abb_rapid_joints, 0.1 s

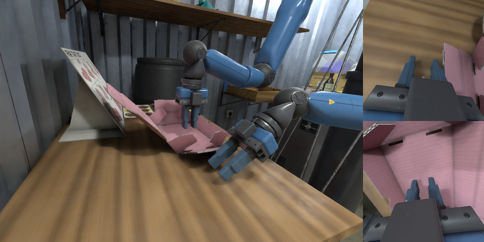R joints -17 15 92 0 -107 -82, 503 -86 874, -1 0 -100, 99 16 0, 22. L joints -24 -15 107 -32 -52 44, 483 135 851, 75 12 -65, 16 -99 0, 35. Torso joints 718. Base. Camera 645 437 1068, -20 -92 -32, -98 19 7
T_ROB_R: MoveAbsJ [-16.9,14.8,91.9,0.2,-107.0,-82.3], vmax, fine, tool0;
T_ROB_R: g_MoveTo 22.2;
T_ROB_L: MoveAbsJ [-24.3,-15.4,107.4,-31.7,-52.3,43.9], vmax, fine, tool0;
T_ROB_L: g_MoveTo 35.0;
Set_torso [718.5];
Set_base [0.0,0.0,0.0];

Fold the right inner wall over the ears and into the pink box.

T_ROB_R: MoveAbsJ [-17.0,14.7,92.2,0.2,-107.1,-82.2], vmax, fine, tool0;
T_ROB_L: MoveAbsJ [-24.5,-15.5,107.5,-31.8,-52.4,44.0], vmax, fine, tool0;
Set_base [-0.1,0.1,0.0];
